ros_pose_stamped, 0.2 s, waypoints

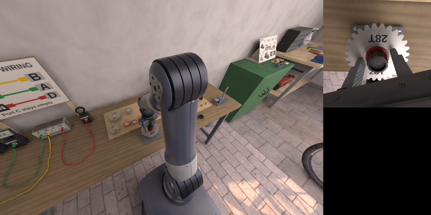R 393 9 92, -1 -1 -100, 34 -94 0, 50. Base. Camera 12 117 688, 62 -31 -72, -45 -89 0
pose: {position: {x: 0.3929, y: 0.0090, z: 0.0924}, orientation: {x: 0.985, y: 0.175, z: -0.006, w: 0.002}}
gripper: {position: 0.0504}
base: {forward: 0.0000, left: 0.0000, turn_left: 0.000}

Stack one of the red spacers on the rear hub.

pose: {position: {x: 0.3939, y: 0.0087, z: 0.1093}, orientation: {x: 0.984, y: 0.175, z: -0.005, w: 0.002}}
